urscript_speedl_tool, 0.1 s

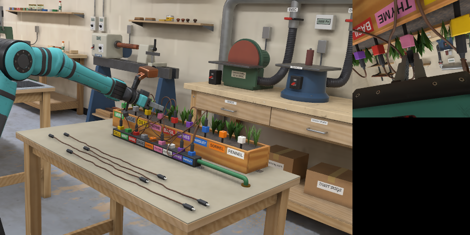R -52 352 1759, 85 37 38, -41 0 91, 12. Camera 505, 1 22 98, 100 -6 0

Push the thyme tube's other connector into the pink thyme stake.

speedl(in_tool([0.031, -0.002, 0.011, 0.00, 0.00, 0.00]), a=5)
rq_move(255)
